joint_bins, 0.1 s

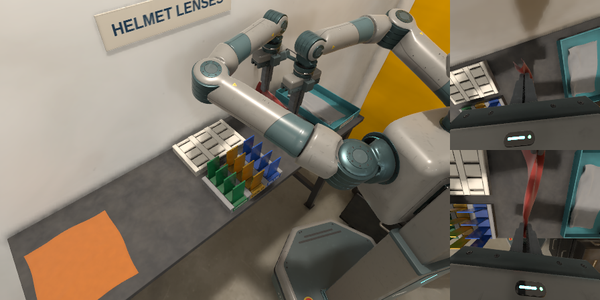R joints 107 -11 -86 92 -73 90 -92, 417 211 163, 0 0 -100, 27 -96 0, 9. L joints 107 46 -92 104 -76 97 -106, 583 259 162, 0 0 -100, 27 -96 0, 2. Torso joints 591. Base. Camera -247 659 829, 63 -18 -76, -26 -97 1

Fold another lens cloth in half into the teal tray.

128 128 128 128 128 128 128 9 128 128 128 128 128 128 128 1 128 128 128 128
